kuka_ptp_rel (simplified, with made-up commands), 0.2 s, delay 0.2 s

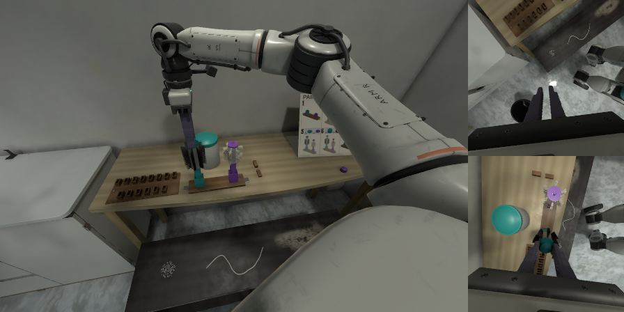R joints 111 25 -104 65 -71 93 153, 568 -186 233, 0 0 -100, -91 41 0, 36. L joints 121 57 -101 104 -70 95 -7, 441 268 268, 6 -8 -100, -81 -59 0, 15. Torso joints 266. Base. Head -35 40. Camera 139 -49 525, 62 -44 -64, -58 -81 0

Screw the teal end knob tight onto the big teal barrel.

R: PTP_REL {A1 -0.96, A2 0.25, A3 1.89, A4 0.16, A5 -1.49, A6 0.81, A7 -21.83}
